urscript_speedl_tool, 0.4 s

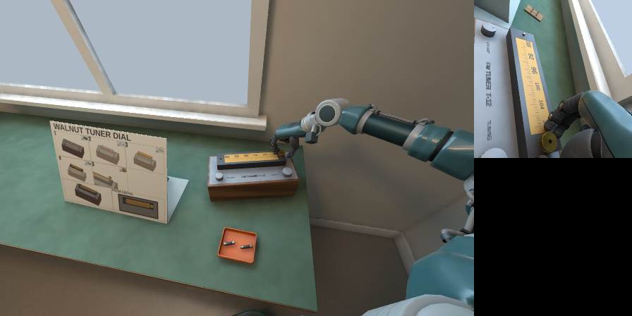R 163 477 474, 1 100 0, -83 1 55, 30, tips 15 24 125, 24 70 126, 6 69 125, -10 41 66, -21 39 60. Base. Camera 1430, 0 73 68, 100 0 0

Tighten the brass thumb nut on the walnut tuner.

speedl(in_tool([-0.003, 0.004, 0.000, -0.01, -0.01, -1.78]), a=5)
rq_move(176)
set_thumb([0.000, 0.000, 0.000])
set_index([0.000, 0.000, 0.000])
set_middle([0.000, 0.000, 0.000])
set_ring([0.000, 0.000, 0.000])
set_little([0.000, 0.000, 0.000])
set_base([0.000, 0.000, 0.000])
